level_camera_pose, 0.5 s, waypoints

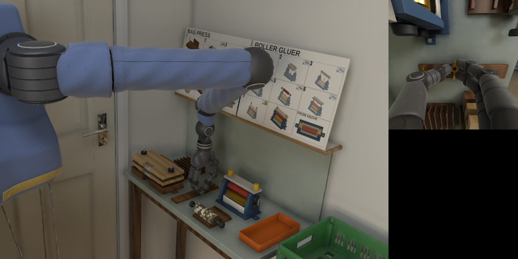R 77 804 1475, 2 100 2, -82 3 -57, 7, tips 0 -15 176, 15 14 179, -15 14 178. Base. Camera 837, 2 35 94, 100 -5 0
R519701619502600502418503443007t500500500i500500500m500500500 B500500500

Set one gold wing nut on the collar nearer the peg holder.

R513675620502600502418503443000t500505498i500495499m500496499
